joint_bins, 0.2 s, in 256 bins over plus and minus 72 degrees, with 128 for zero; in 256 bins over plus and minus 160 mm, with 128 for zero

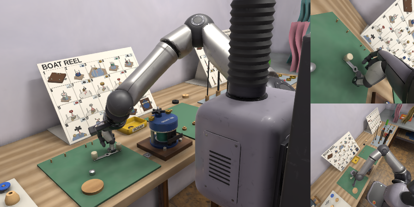R joints 126 13 53 113 -106 -61 112, 473 34 21, 0 0 -100, 99 -15 0, 15, tips 14 20 90, 14 59 92, 5 36 62, -9 34 55. Torso joints 598. Base. Camera -158 409 429, 69 -64 -35, -69 -72 -5

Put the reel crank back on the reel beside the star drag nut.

127 127 127 128 127 128 129 48 128 128 128 128 128 128 128 128 128 128 128 128 128 128 128 128
